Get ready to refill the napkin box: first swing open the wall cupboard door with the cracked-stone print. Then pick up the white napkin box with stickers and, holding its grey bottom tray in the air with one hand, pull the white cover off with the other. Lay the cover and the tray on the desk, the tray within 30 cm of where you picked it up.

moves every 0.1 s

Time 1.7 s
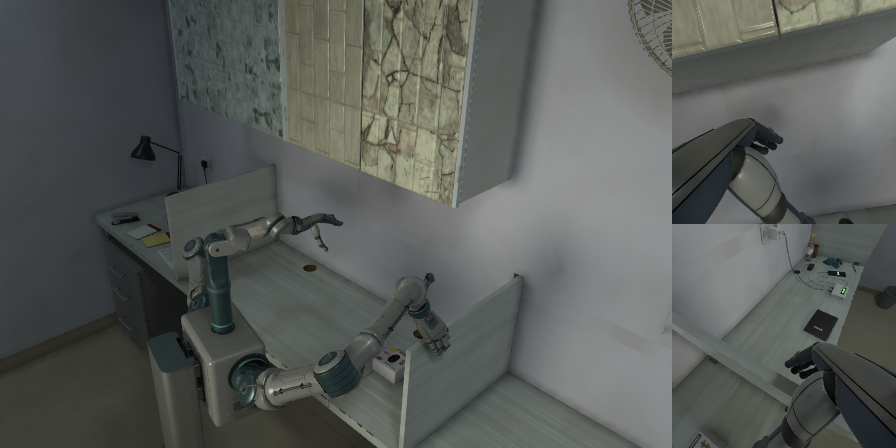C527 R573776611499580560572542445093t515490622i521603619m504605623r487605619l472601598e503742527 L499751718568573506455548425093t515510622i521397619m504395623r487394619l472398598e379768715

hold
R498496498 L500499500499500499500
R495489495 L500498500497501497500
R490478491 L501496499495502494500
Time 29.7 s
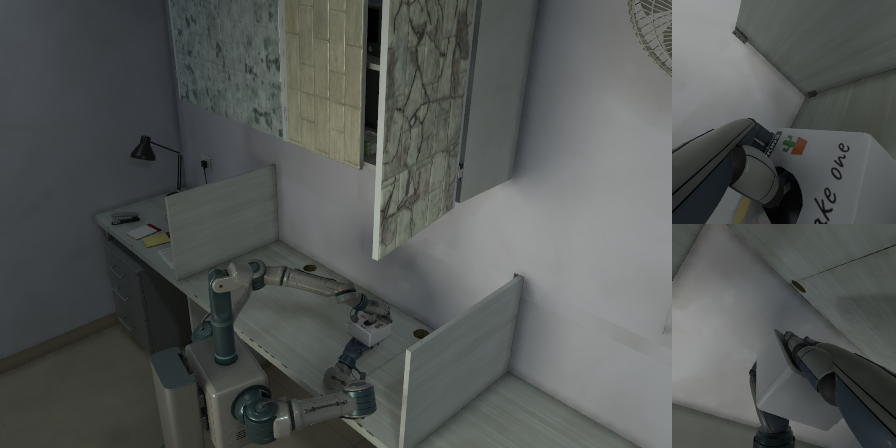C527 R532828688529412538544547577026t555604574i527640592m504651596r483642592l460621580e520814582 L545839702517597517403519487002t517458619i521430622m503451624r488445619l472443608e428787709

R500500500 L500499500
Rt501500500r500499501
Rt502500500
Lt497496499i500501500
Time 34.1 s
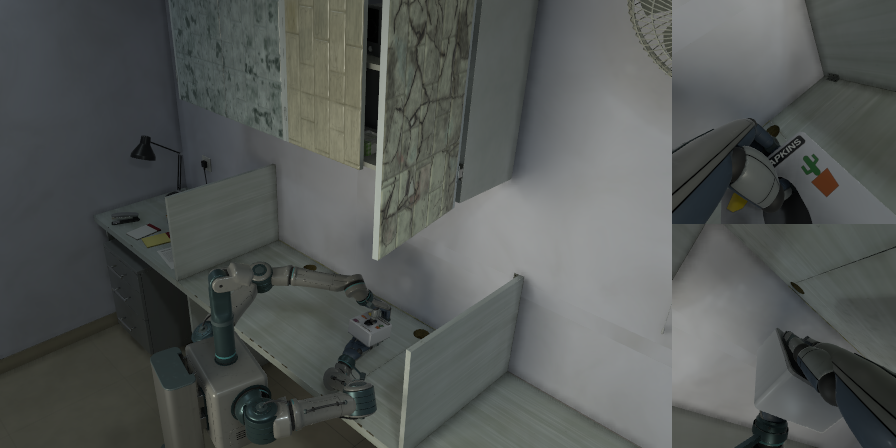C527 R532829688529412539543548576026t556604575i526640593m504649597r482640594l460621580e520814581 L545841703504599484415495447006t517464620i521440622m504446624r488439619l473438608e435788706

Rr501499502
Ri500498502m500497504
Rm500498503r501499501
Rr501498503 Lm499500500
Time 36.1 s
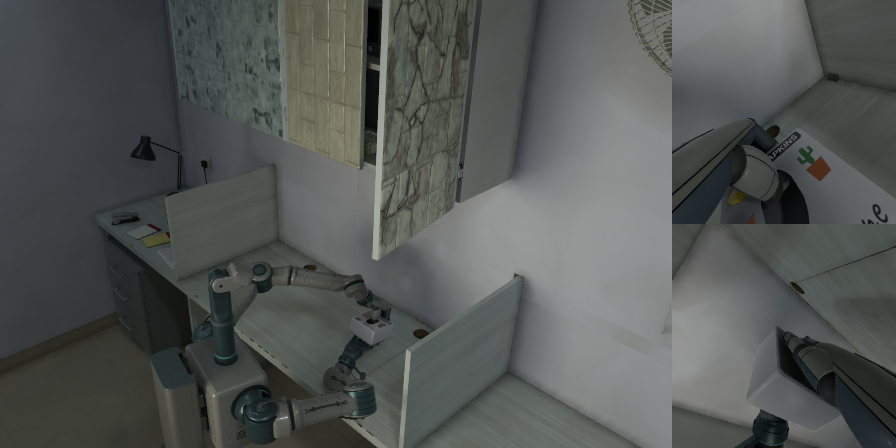C527 R532829688529412539543548576027t556603575i527640592m505650596r483641592l460621580e520814581 L545841703504599485415496447000t517455620i519442622m505445624r488448619l473443608e435788706

Rm500495504r500500501 Li500522491m500517490r501505498l500502500
Lt505465474
Rm500495505 L499502500501500498500l501503499
Rm500495506 L499501499504500496500
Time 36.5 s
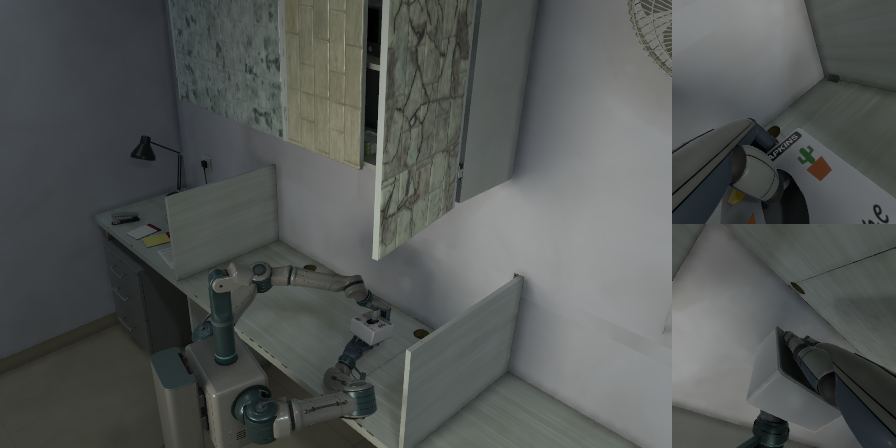C527 R532829688529412539544548576026t555604574i527640592m505649596r483641593l460621580e520814581 L545841703506599486415498447000t518455620i522442622m505446623r488448619l473446607e434788706

Rm500495505 L498501499507500493500
Rm499495506 L498501499508500490500l500497501
Rm499496505 L498501499508500489500
Ri499498503m499495505 L498502499508500490500
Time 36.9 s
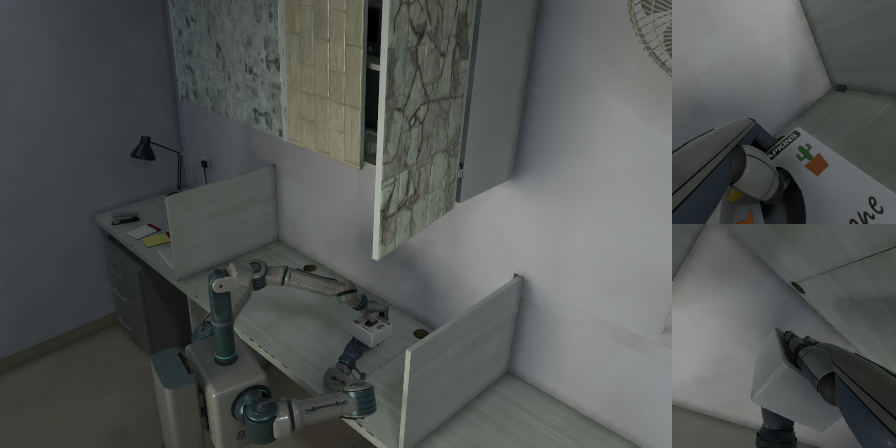C527 R532829688529412538544548576025t556604574i527639593m504649598r483641593l460621580e520814582 L545840703520598497416515447000t518455620i522442622m505446623r488449619l473444607e430787708

Ri499498503m499495505r500500499 L498503499507500492500
Rm500495505 L499503498505501494500t503465475l500501500
Rm500497504 L499503499503501497500
hold
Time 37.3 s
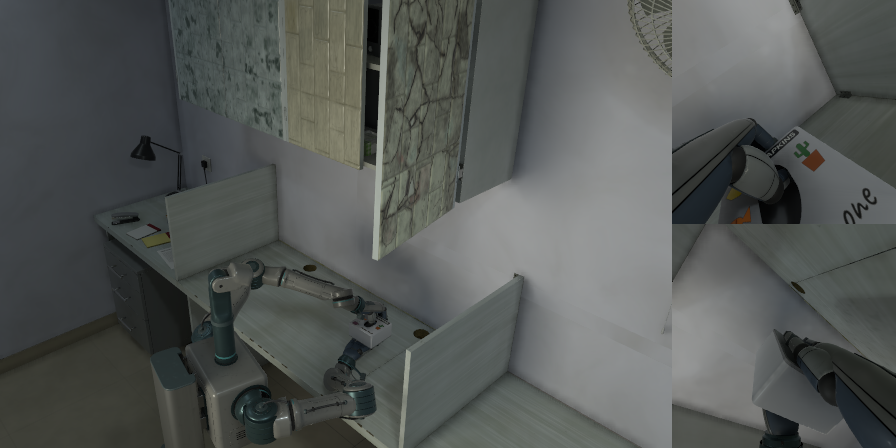C527 R532829688529412538544547576024t556604574i526638595m505648599r483641592l460621580e520815582 L545840703526597502417523449000t519455619i522441622m505446623r488449619l473444607e427786709

Ri499500500m499497504r500500501
Lt502466476l500501500
Rm499498502 Lt501469479i498520492m500514493r500504498
Ri500500499m499499501 L501503500500500501500t499476486i498515495m500511495r500503499
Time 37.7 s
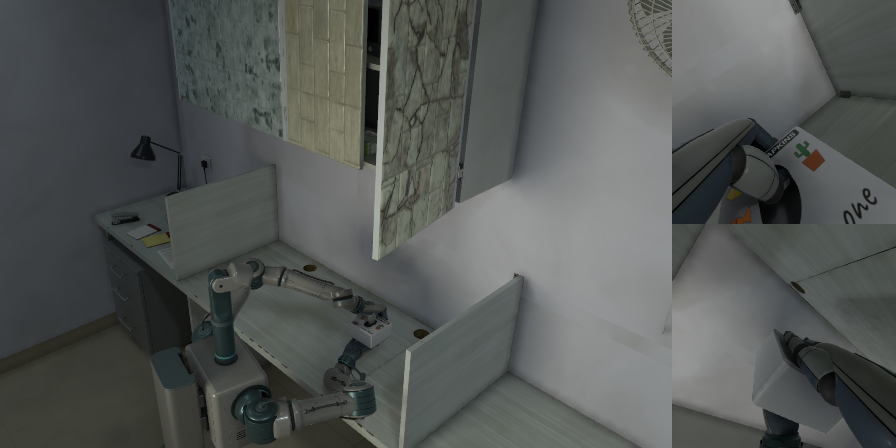C527 R532829688529412538544547577024t556604574i526639594m505648599r483642593l460621580e520815582 L545840703525597502417523449000t519455619i522441622m506446623r488449619l473445607e427786709

Ri500501499r500500499 L501501500498500503500t497483492i498511497m499509496r500502499
L501499500497500505500t496491496i499506498m498507497r500501500l499500500
Rm499499502 L501498501496500506500t496495498i500505499m500506497r500501500
Ri501500499 L501498501496501506500t496497499i501503499m501505498
